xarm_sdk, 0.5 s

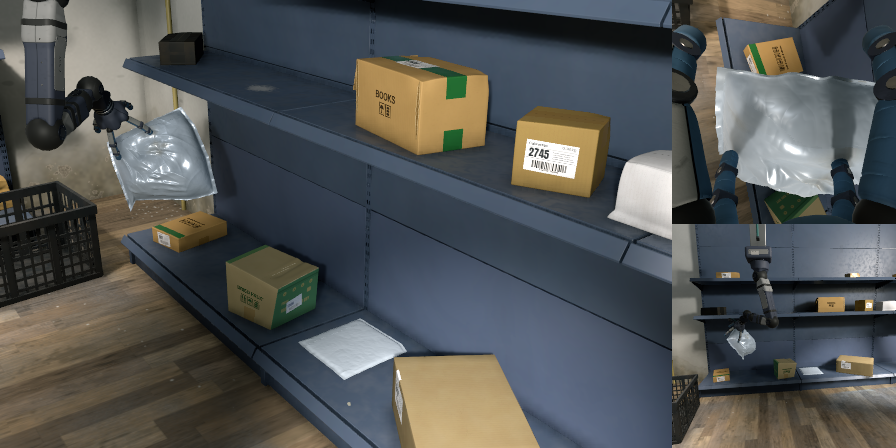R 233 254 634, 50 54 -67, 73 -69 -1, 150, tips 0 -86 147, 86 0 146, 0 87 146, -86 0 147. Base. Camera -471 -1908 1217, 53 76 -38, 82 -57 1
arm.set_servo_cartesian([233.5, 254.5, 633.5, -179.1, -47.7, 46.0])
arm.set_gripper_position(850)
arm.move_thumb(0.0, -85.7, 146.7)
arm.move_index(85.9, 0.2, 146.3)
arm.move_middle(-0.3, 86.5, 146.1)
arm.move_ring(-85.5, 0.0, 146.9)
base.move(0.0, 0.0, 0.0)

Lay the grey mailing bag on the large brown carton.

arm.set_servo_cartesian([235.9, 252.2, 634.4, -180.2, -47.9, 46.9])
arm.set_gripper_position(848)
arm.move_thumb(0.0, -86.6, 146.8)
arm.move_index(85.4, 0.2, 147.1)
arm.move_middle(3.7, 88.6, 146.1)
arm.move_ring(-85.6, 0.4, 146.8)
base.move(-1.2, 21.9, 0.0)
